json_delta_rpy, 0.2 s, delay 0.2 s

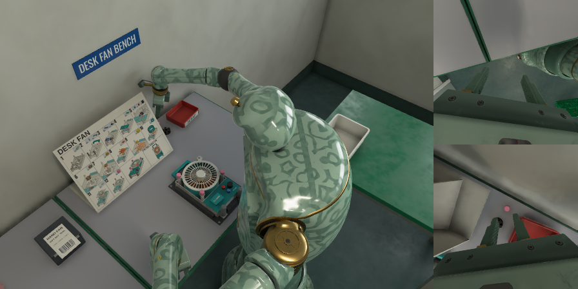R 495 -581 97, 18 -1 -98, 0 -100 1, 31. L 360 186 114, 0 0 -100, -93 -37 0, 70. Base. Camera 222 601 1231, 0 -65 -76, -100 0 0

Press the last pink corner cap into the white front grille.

{"right": {"position": {"x": 2.3, "y": -0.1, "z": -16.0}, "rotation": {"roll": -0.4, "pitch": -0.7, "yaw": -2.8}}}
